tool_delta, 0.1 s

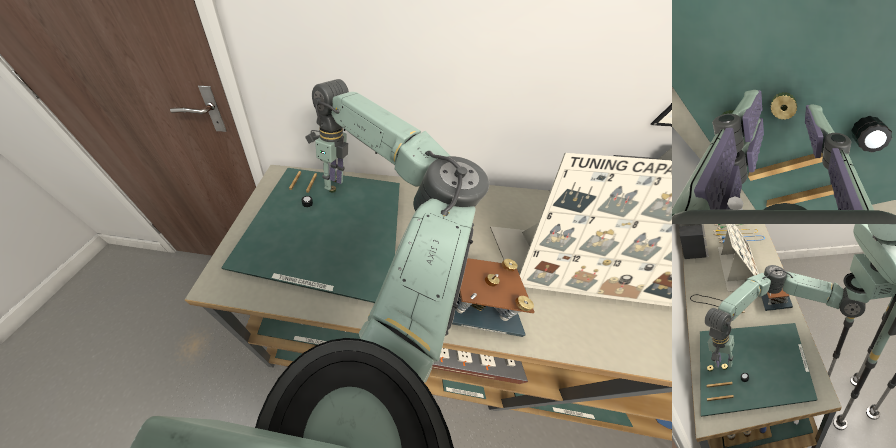R -12 440 591, 0 100 0, -54 0 -84, 38. Base. Camera 494, 0 74 67, 100 0 0

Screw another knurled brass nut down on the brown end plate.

R500500515500500501500 B500500500
